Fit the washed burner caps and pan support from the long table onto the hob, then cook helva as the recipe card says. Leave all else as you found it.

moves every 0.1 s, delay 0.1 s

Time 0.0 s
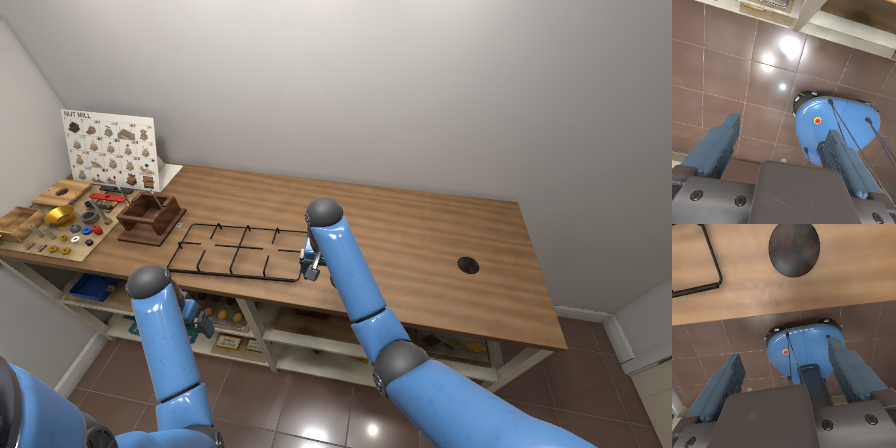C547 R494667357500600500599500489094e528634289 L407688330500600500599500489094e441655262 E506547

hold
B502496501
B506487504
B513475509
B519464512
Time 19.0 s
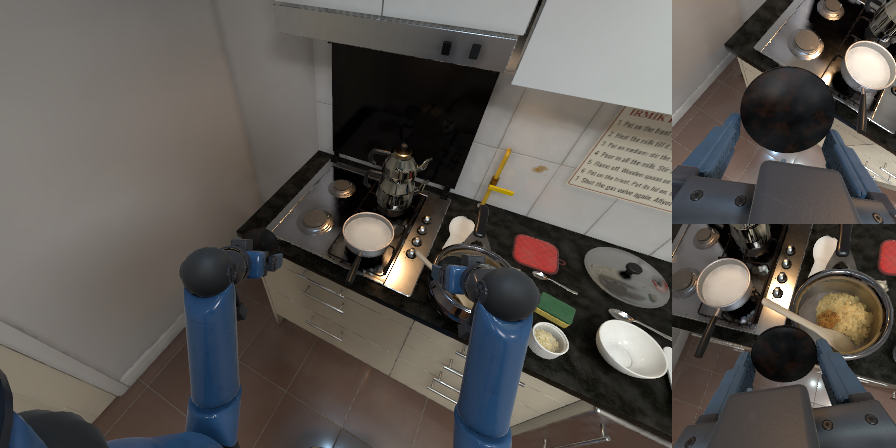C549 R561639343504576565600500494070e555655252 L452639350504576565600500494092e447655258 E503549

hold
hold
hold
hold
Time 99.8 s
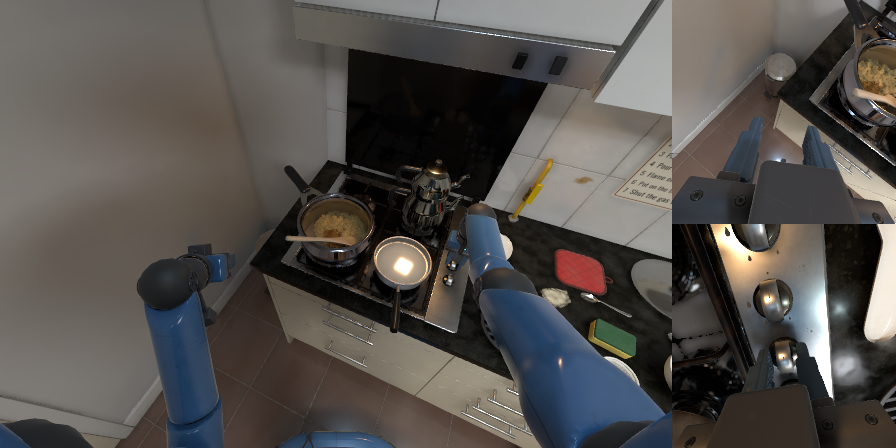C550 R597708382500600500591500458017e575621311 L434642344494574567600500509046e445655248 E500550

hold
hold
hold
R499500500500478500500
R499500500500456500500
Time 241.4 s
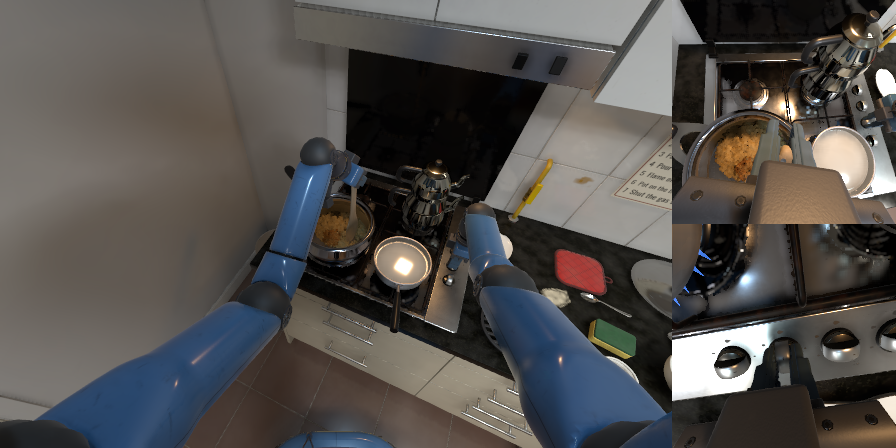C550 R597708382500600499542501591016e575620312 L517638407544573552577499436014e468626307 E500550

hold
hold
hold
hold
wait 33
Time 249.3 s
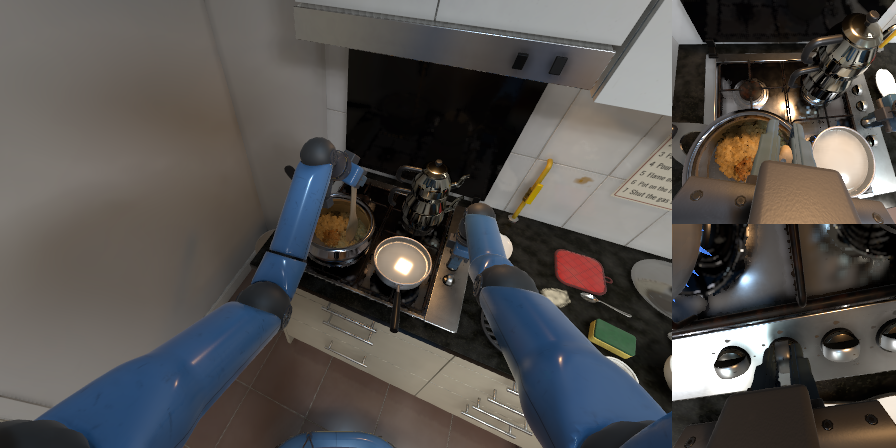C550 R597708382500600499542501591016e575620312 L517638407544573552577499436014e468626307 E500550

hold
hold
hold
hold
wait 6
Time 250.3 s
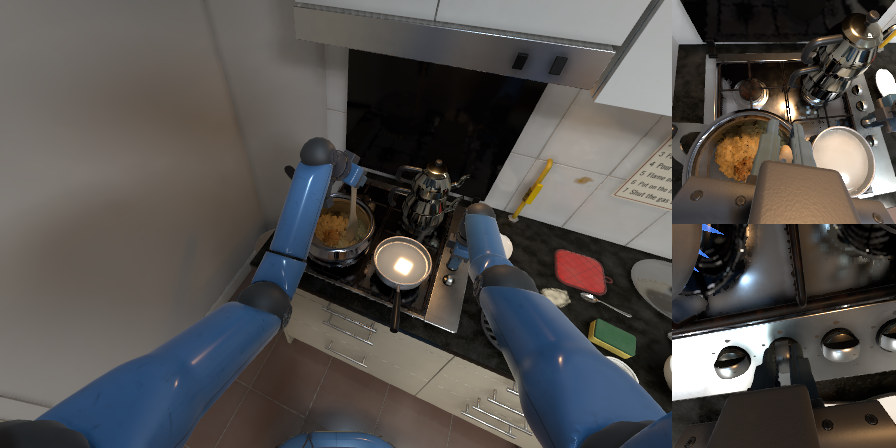C550 R597708382500600499542501591016e575620312 L517638407544573552577499436014e468626307 E500550

hold
hold
hold
hold
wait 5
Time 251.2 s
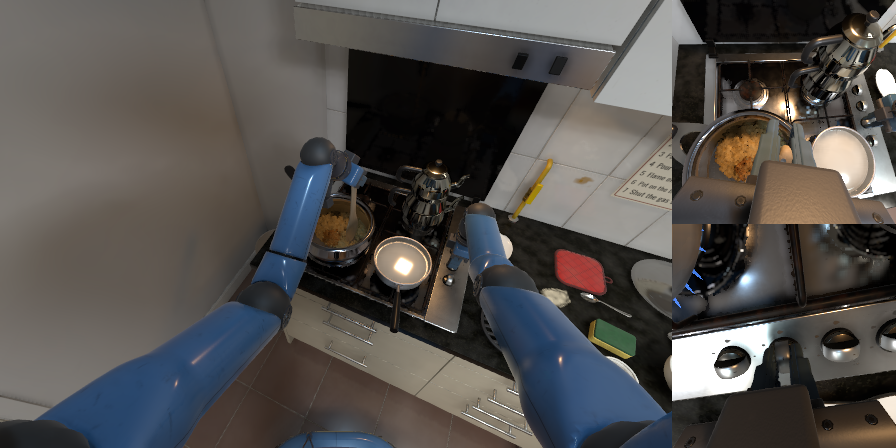C550 R597708382500600499542501591016e575620312 L517638407544573552577499436014e468626307 E500550

hold
hold
hold
hold
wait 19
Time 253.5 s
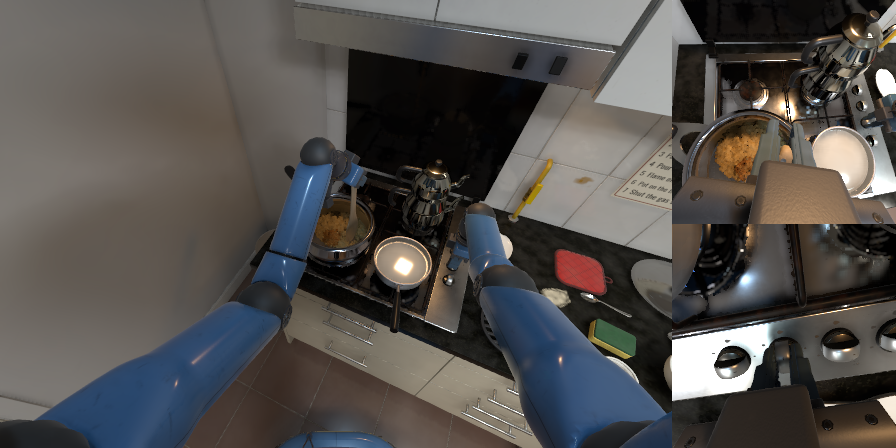C550 R597708382500600499542501591016e575620312 L517638407544573552577499436014e468626307 E500550

hold
hold
hold
hold
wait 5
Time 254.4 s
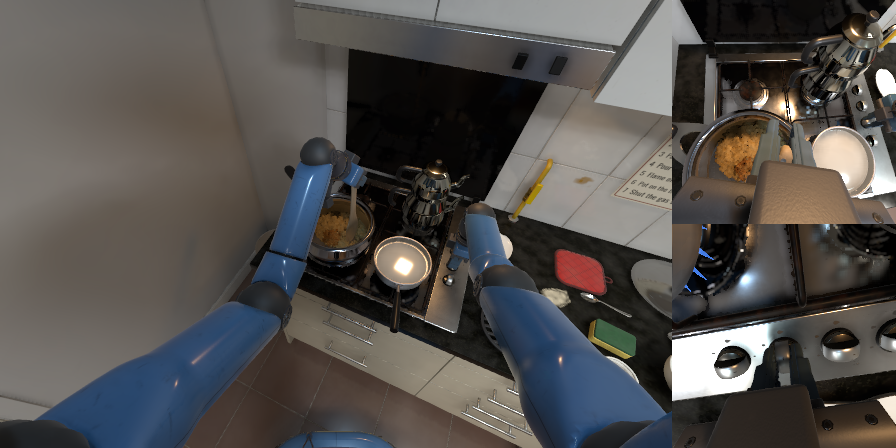C550 R597708382500600499542501591016e575620312 L517638407544573552577499436014e468626307 E500550

hold
hold
hold
hold
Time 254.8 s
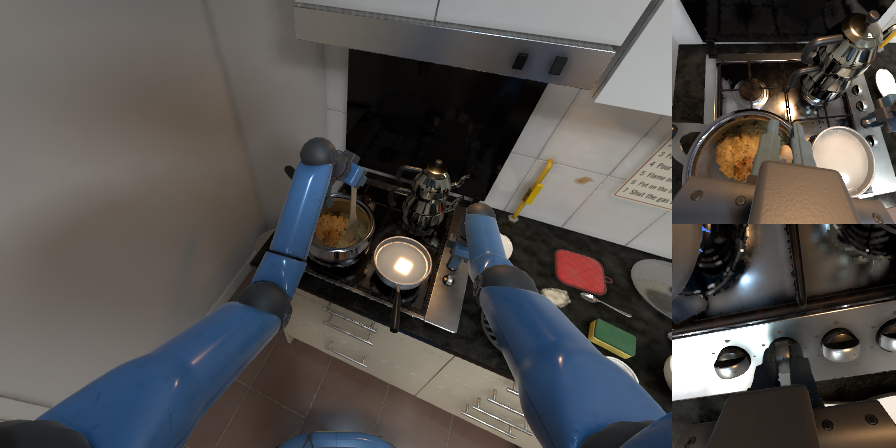C550 R597708382500600499542501591016e575620312 L517638407544573552577499436014e468626307 E500550

hold
hold
hold
hold
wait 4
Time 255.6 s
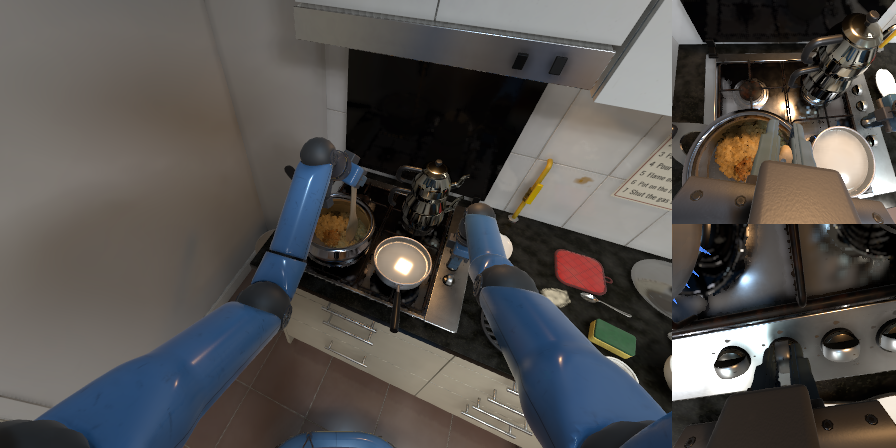C550 R597708382500600499542501591016e575620312 L517638407544573552577499436014e468626307 E500550

hold
hold
hold
hold
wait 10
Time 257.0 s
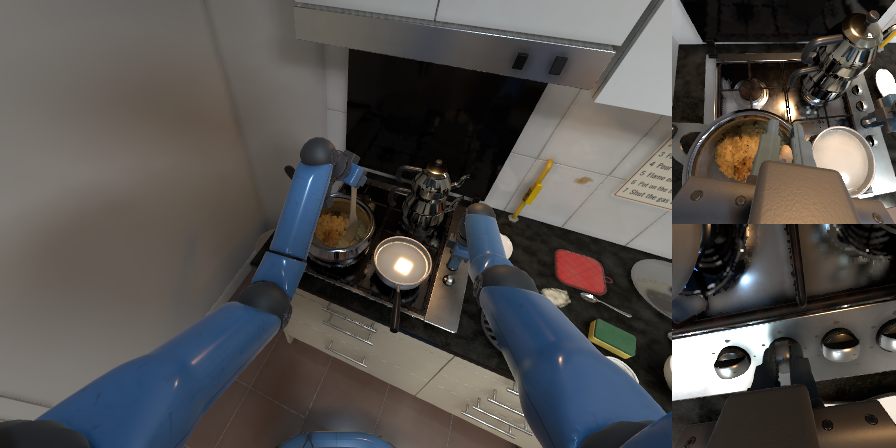C550 R597708382500600499542501591016e575620312 L517638407544573552577499436014e468626307 E500550

hold
hold
hold
hold
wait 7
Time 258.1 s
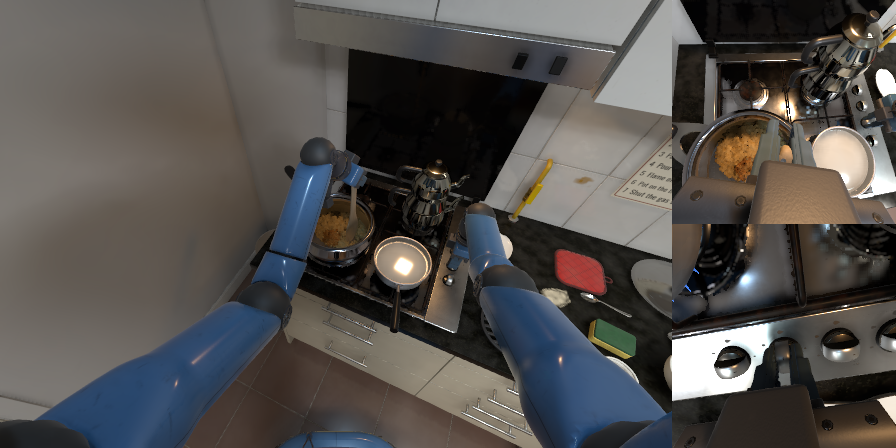C550 R597708382500600499542501591016e575620312 L517638407544573552577499436014e468626307 E500550

hold
hold
hold
hold
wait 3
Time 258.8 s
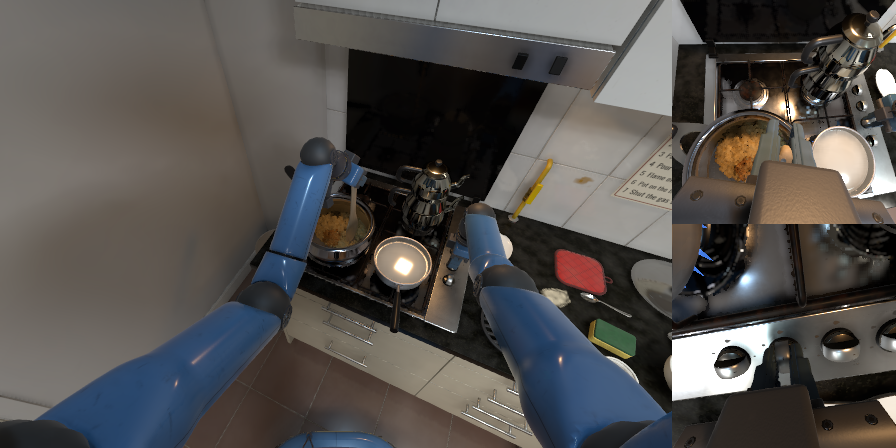C550 R597708382500600499542501591016e575620312 L517638407544573552577499436014e468626307 E500550

hold
hold
hold
hold
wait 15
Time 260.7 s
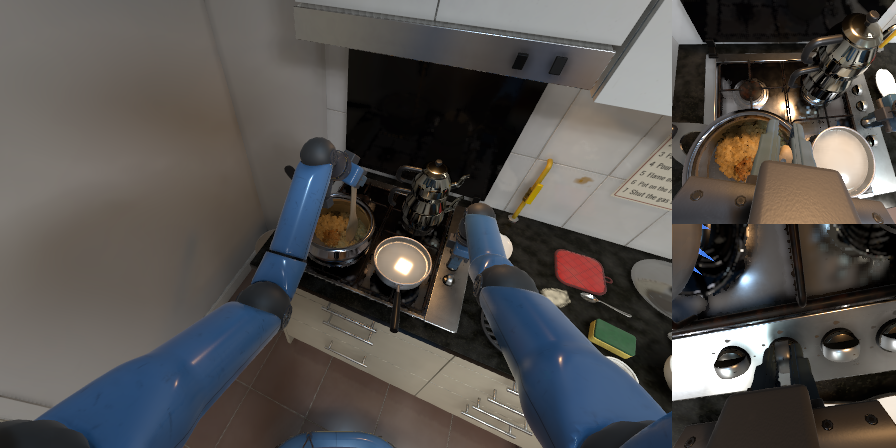C550 R597708382500600499542501591016e575620312 L517638407544573552577499436014e468626307 E500550

hold
hold
hold
hold
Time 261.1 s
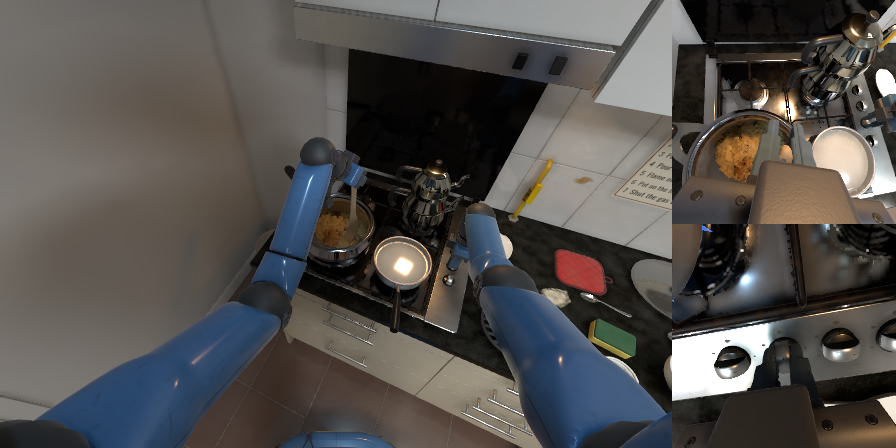C550 R597708382500600499542501591016e575620312 L517638407544573552577499436014e468626307 E500550

hold
hold
hold
hold
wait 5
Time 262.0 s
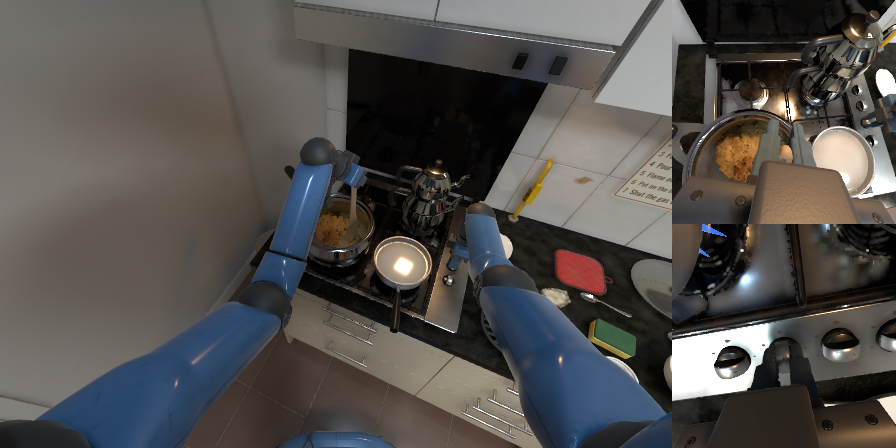C550 R597708382500600499542501591016e575620312 L517638407544573552577499436014e468626307 E500550

hold
hold
hold
hold
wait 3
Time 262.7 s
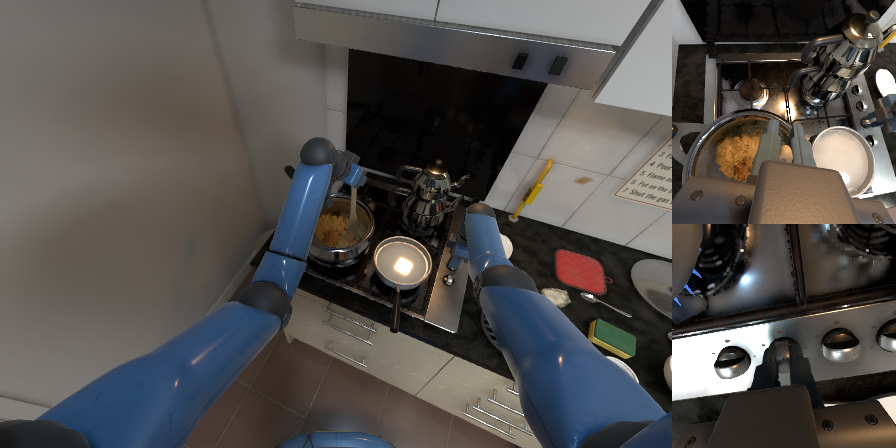C550 R597708382500600499542501591016e575620312 L517638407544573552577499436014e468626307 E500550

hold
hold
hold
hold
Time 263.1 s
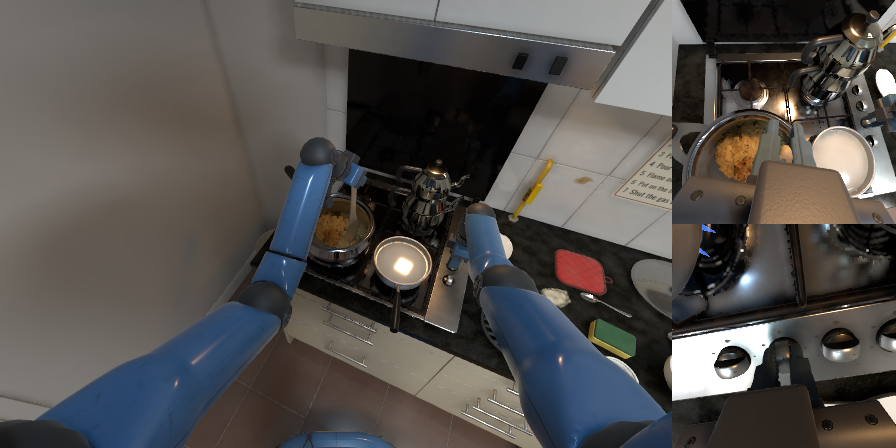C550 R597708382500600499542501591016e575620312 L517638407544573552577499436014e468626307 E500550

hold
hold
hold
hold
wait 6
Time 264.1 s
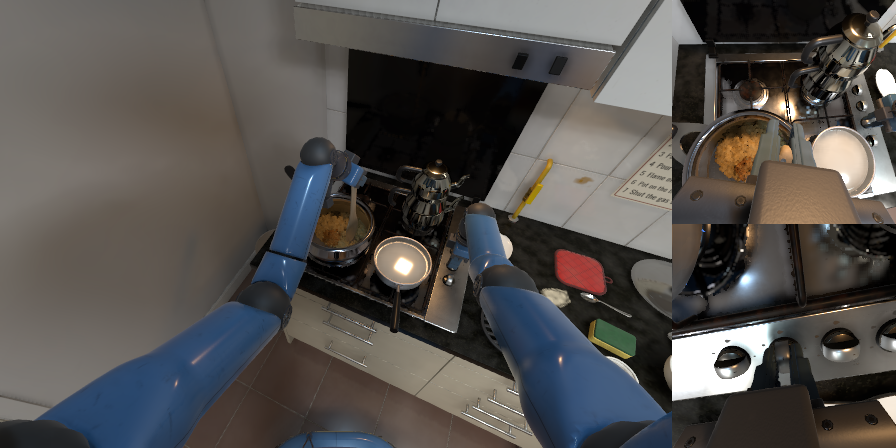C550 R597708382500600499542501591016e575620312 L517638407544573552577499436014e468626307 E500550

hold
hold
hold
hold
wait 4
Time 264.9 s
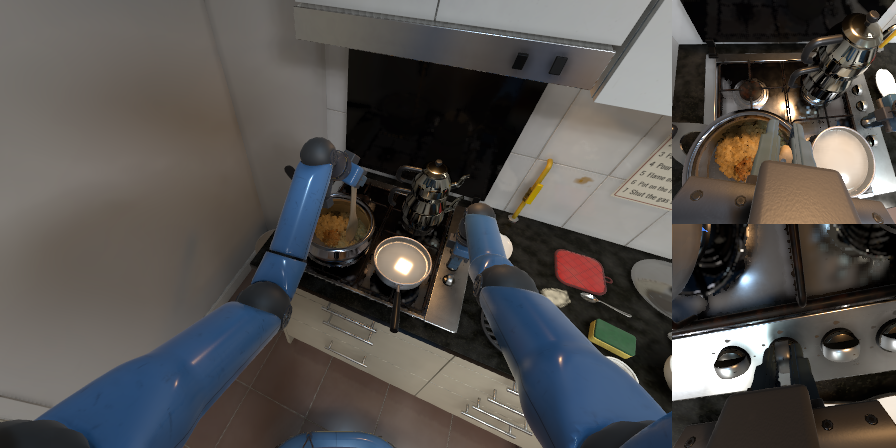C550 R597708382500600499542501591016e575620312 L517638407544573552577499436014e468626307 E500550

hold
hold
hold
hold
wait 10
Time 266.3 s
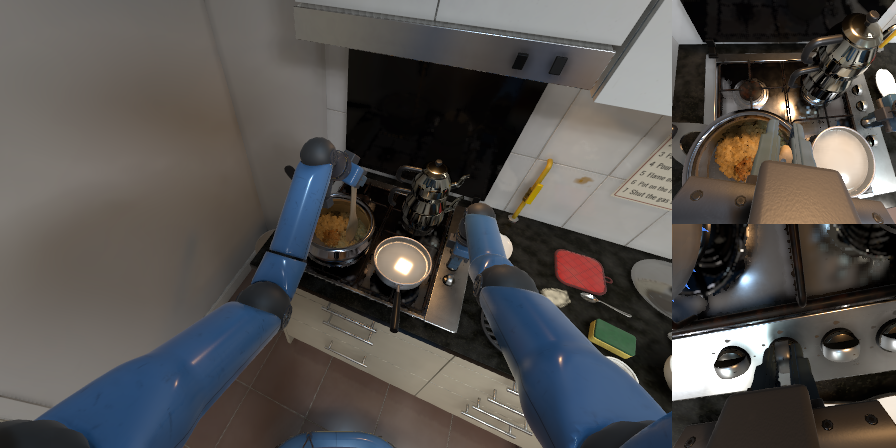C550 R597708382500600499542501591016e575620312 L517638407544573552577499436014e468626307 E500550

hold
hold
hold
hold
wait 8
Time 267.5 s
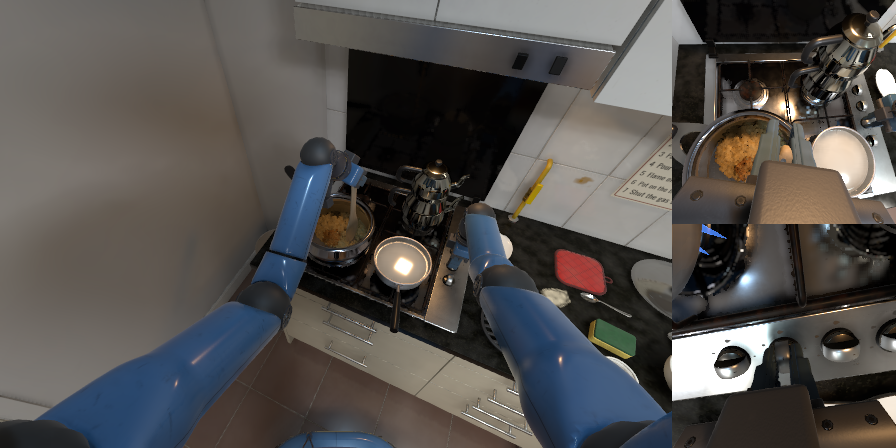C550 R597708382500600499542501591016e575620312 L517638407544573552577499436014e468626307 E500550

hold
hold
hold
hold
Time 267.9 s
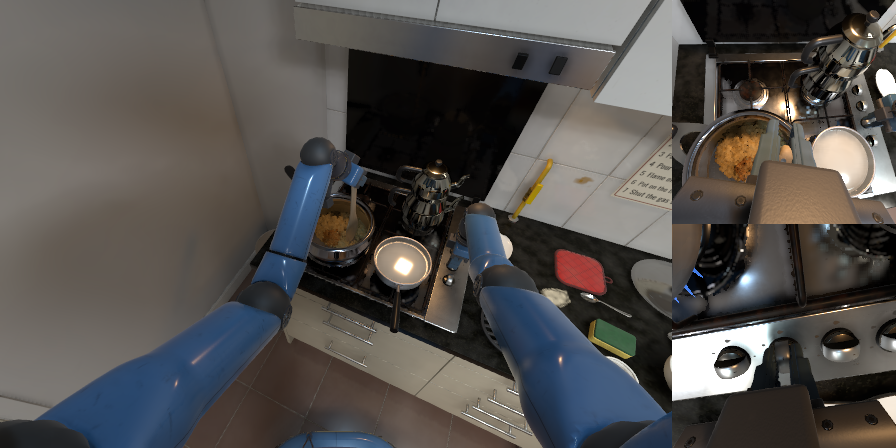C550 R597708382500600499542501591016e575620312 L517638407544573552577499436014e468626307 E500550

hold
hold
hold
hold
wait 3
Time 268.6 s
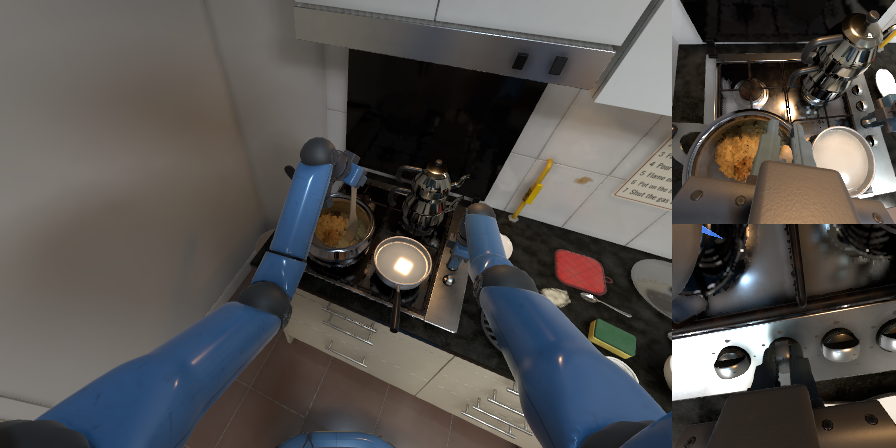C550 R597708382500600499542501591016e575620312 L517638407544573552577499436014e468626307 E500550

hold
hold
hold
hold
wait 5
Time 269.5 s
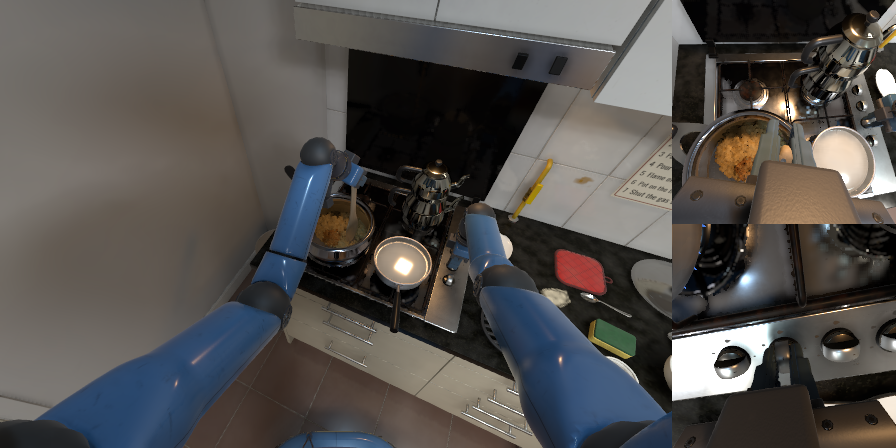C550 R597708382500600499542501591016e575620312 L517638407544573552577499436014e468626307 E500550

hold
hold
hold
hold
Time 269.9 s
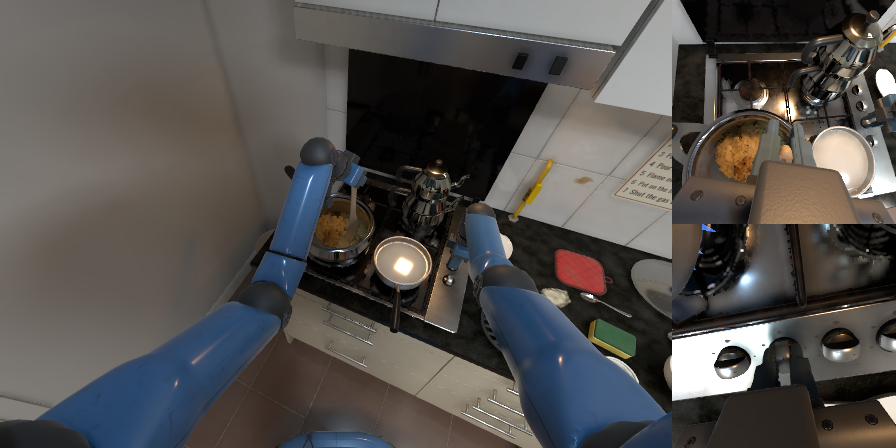C550 R597708382500600499542501591016e575620312 L517638407544573552577499436014e468626307 E500550

hold
hold
hold
hold
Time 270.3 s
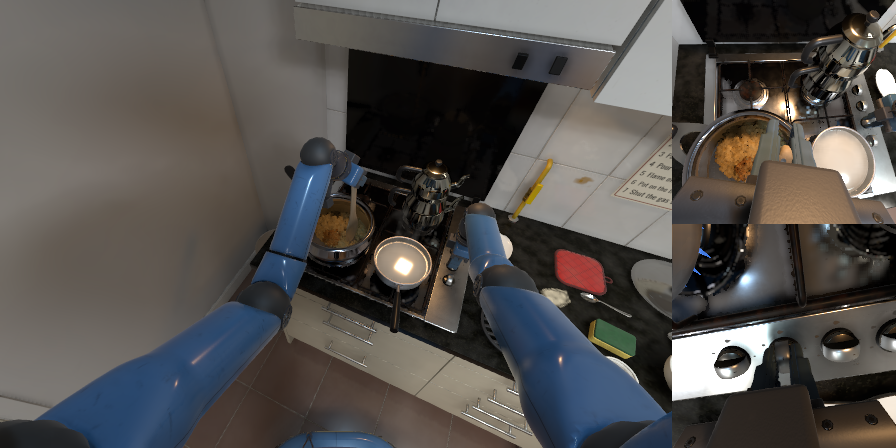C550 R597708382500600499542501591016e575620312 L517638407544573552577499436014e468626307 E500550

hold
hold
hold
hold
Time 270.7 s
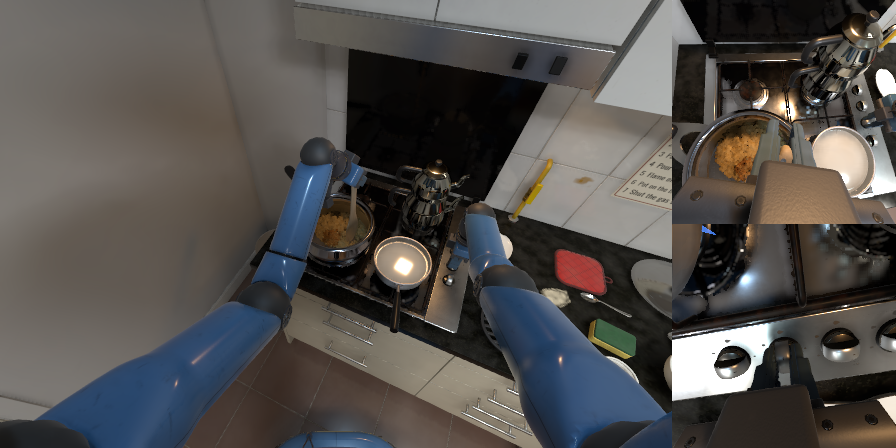C550 R597708382500600499542501591016e575620312 L517638407544573552577499436014e468626307 E500550

hold
hold
hold
hold
hold
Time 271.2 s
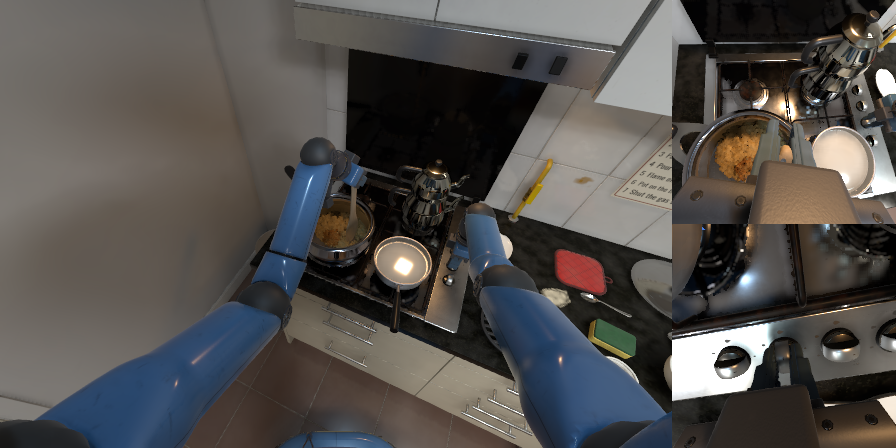C550 R597708382500600499542501591016e575620312 L517638407544573552577499436014e468626307 E500550

hold
hold
hold
hold
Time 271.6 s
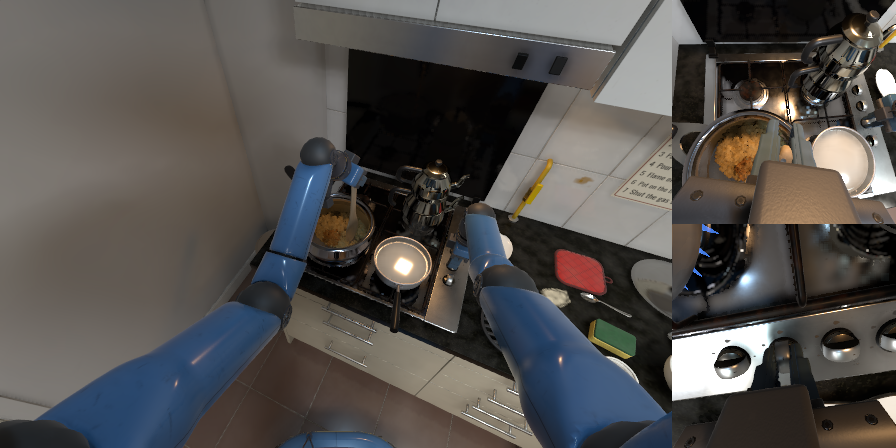C550 R597708382500600499542501591016e575620312 L517638407544573552577499436014e468626307 E500550

hold
hold
hold
hold
hold
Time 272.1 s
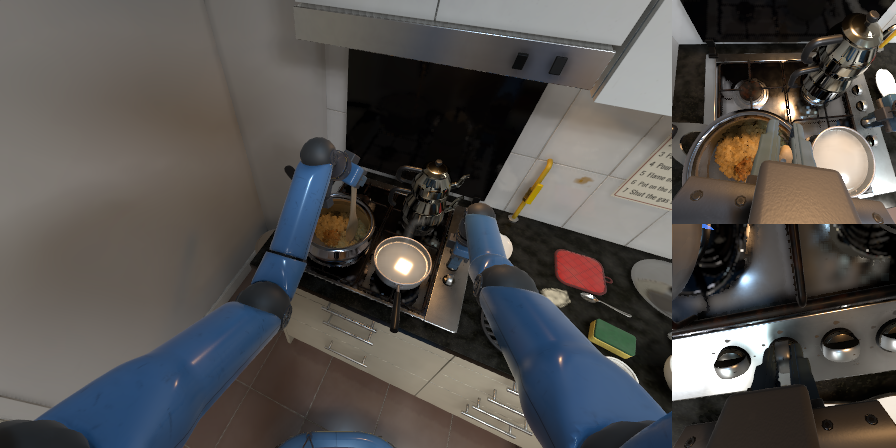C550 R597708382500600499542501591016e575620312 L517638407544573552577499436014e468626307 E500550

hold
hold
hold
hold
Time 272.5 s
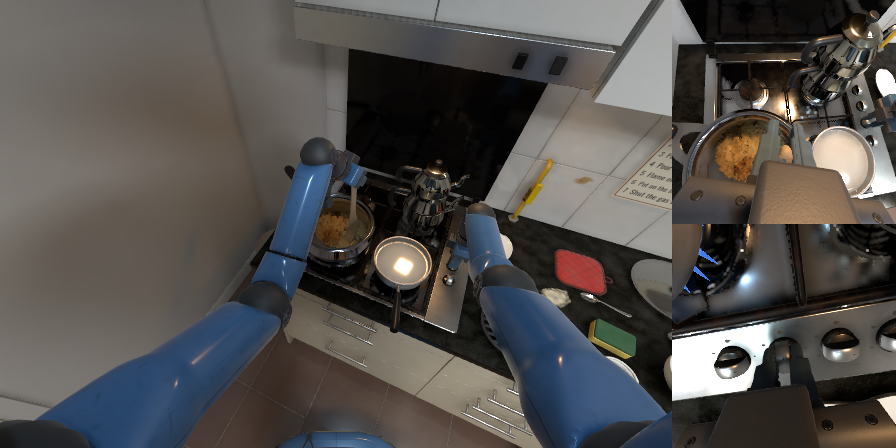C550 R597708382500600499542501591016e575620312 L517638407544573552577499436014e468626307 E500550

hold
hold
hold
hold
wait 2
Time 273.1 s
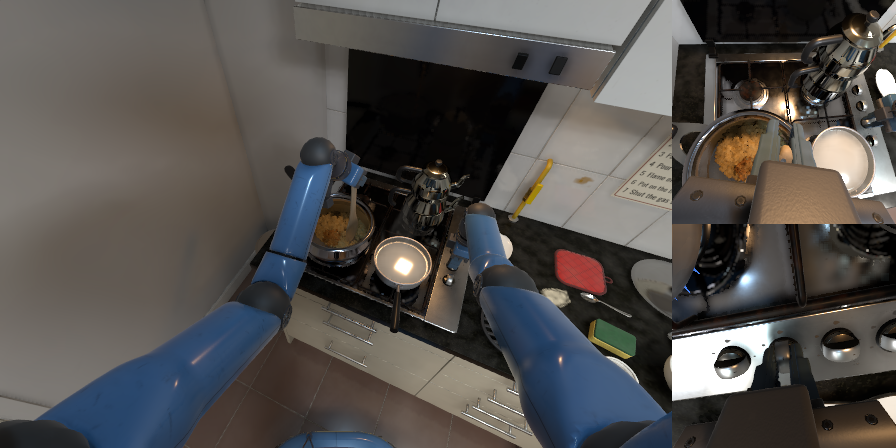C550 R597708382500600499542501591016e575620312 L517638407544573552577499436014e468626307 E500550

hold
hold
hold
hold
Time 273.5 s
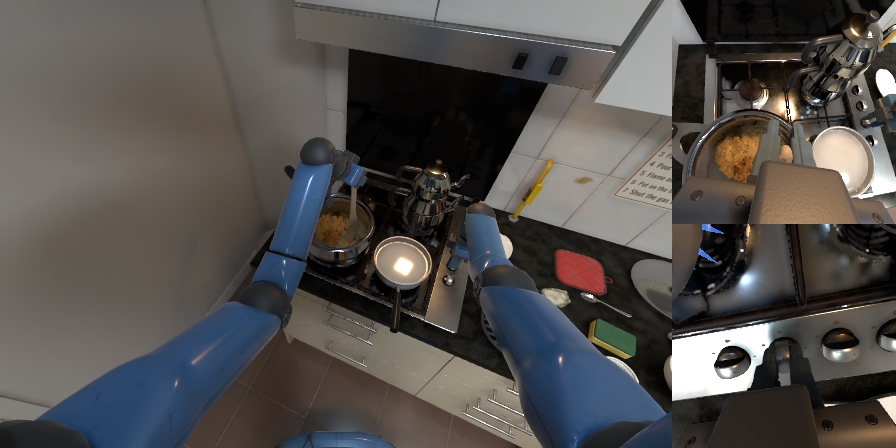C550 R597708382500600499542501591016e575620312 L517638407544573552577499436014e468626307 E500550

hold
hold
hold
hold
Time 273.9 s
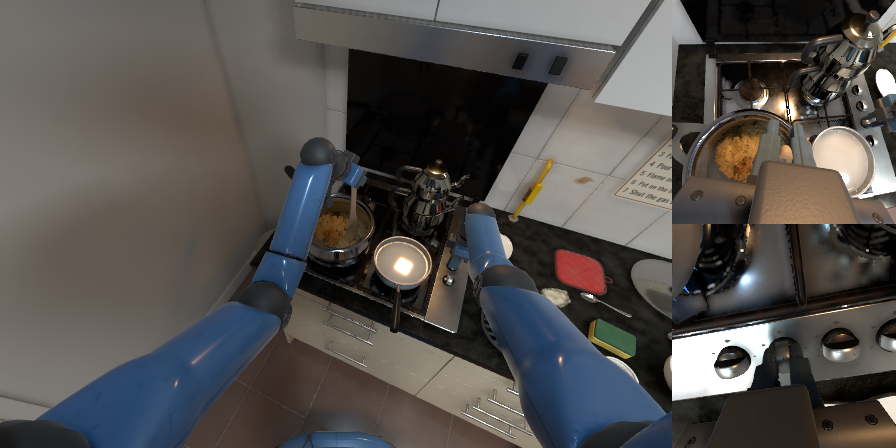C550 R597708382500600499542501591016e575620312 L517638407544573552577499436014e468626307 E500550

hold
hold
hold
hold
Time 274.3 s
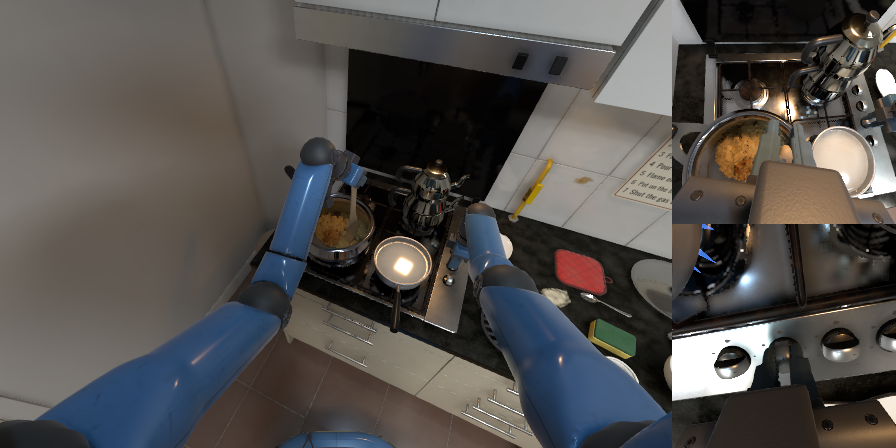C550 R597708382500600499542501591016e575620312 L517638407544573552577499436014e468626307 E500550

hold
hold
hold
hold
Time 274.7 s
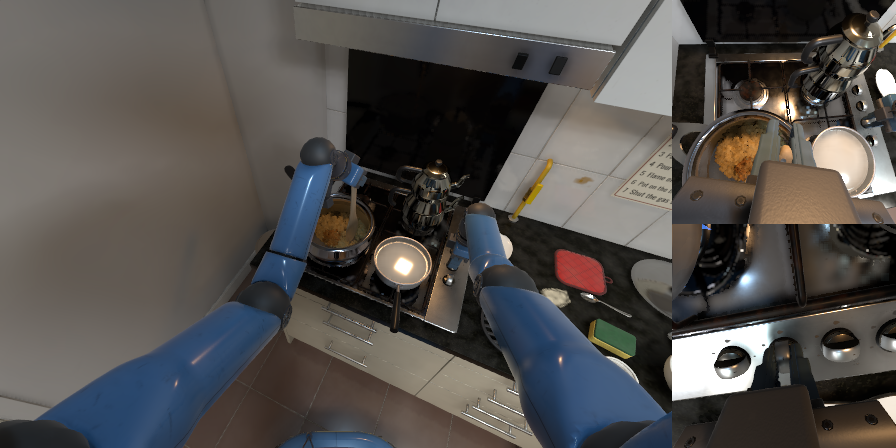C550 R597708382500600499542501591016e575620312 L517638407544573552577499436014e468626307 E500550

hold
hold
hold
hold
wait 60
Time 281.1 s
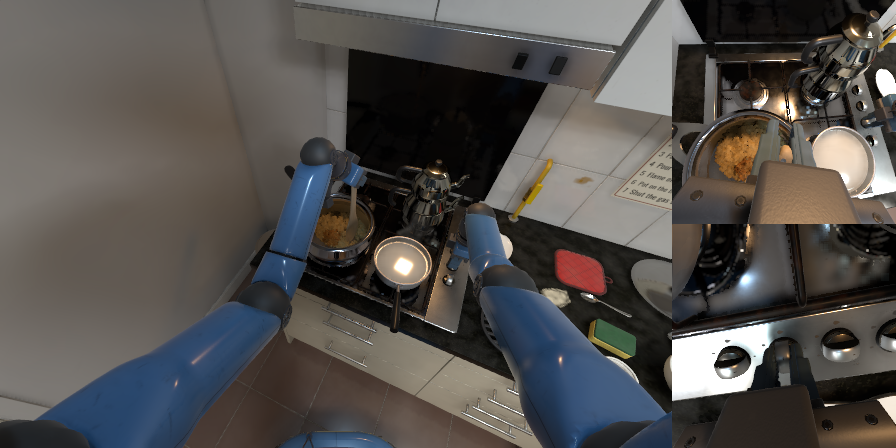C550 R597708382500600499542501591016e575620312 L517638407544573552577499436014e468626307 E500550

hold
hold
hold
hold
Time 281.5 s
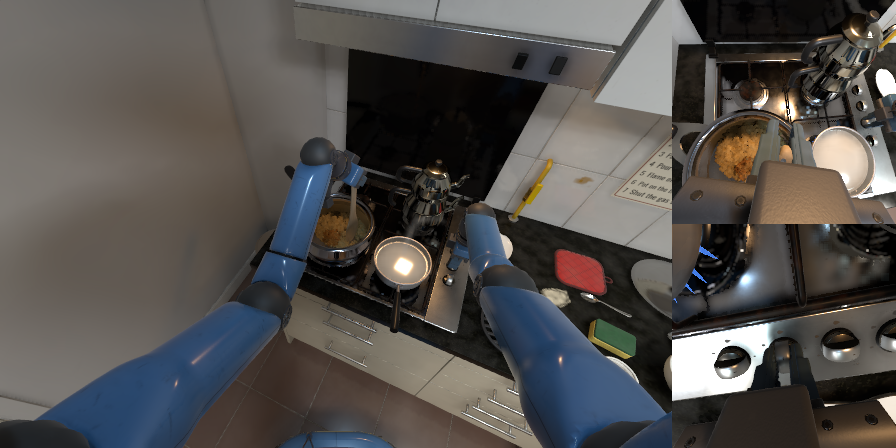C550 R597708382500600499542501591016e575620312 L517638407544573552577499436014e468626307 E500550

hold
hold
hold
hold
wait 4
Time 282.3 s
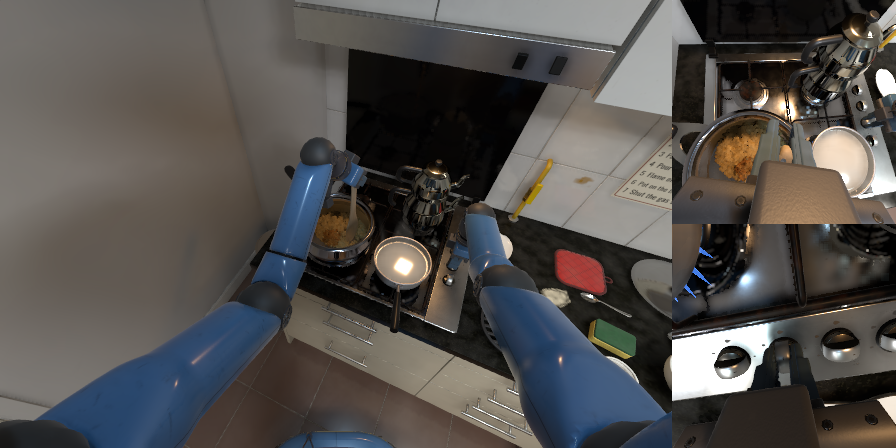C550 R597708382500600499542501591016e575620312 L517638407544573552577499436014e468626307 E500550

hold
hold
hold
hold
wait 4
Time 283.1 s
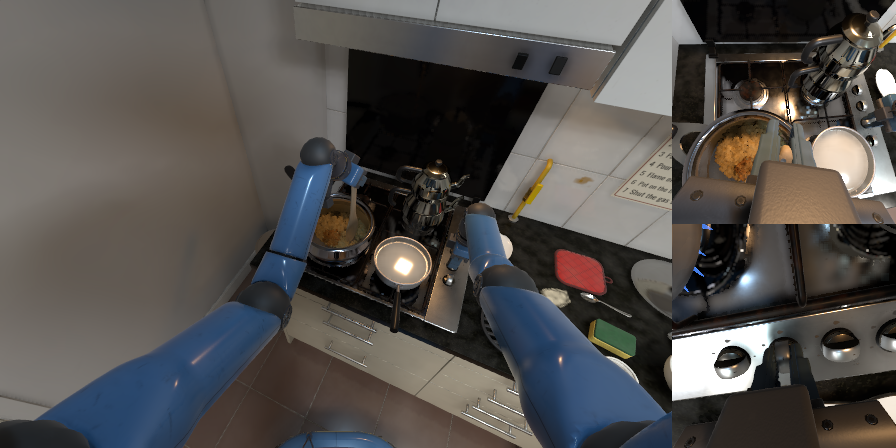C550 R597708382500600499542501591016e575620312 L517638407544573552577499436014e468626307 E500550

hold
hold
hold
hold
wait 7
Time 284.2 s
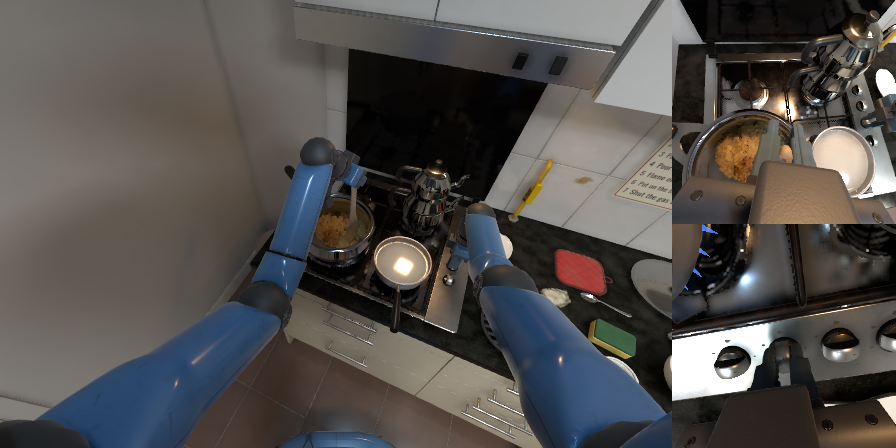C550 R597708382500600499542501591016e575620312 L517638407544573552577499436014e468626307 E500550

hold
hold
hold
hold
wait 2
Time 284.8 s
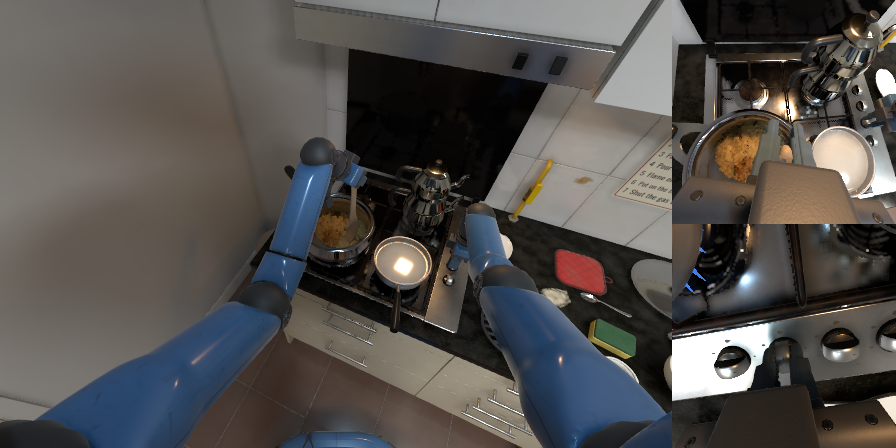C550 R597708382500600499542501591016e575620312 L517638407544573552577499436014e468626307 E500550

hold
hold
hold
hold
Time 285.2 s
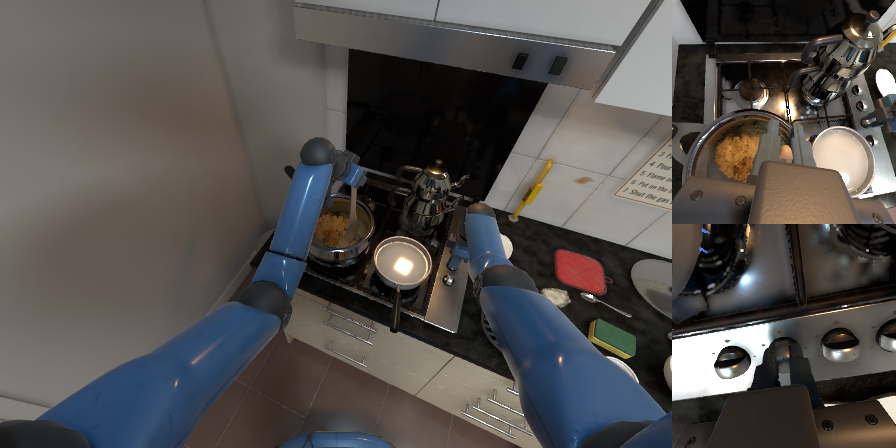C550 R597708382500600499542501591016e575620312 L517638407544573552577499436014e468626307 E500550

hold
hold
hold
hold
hold
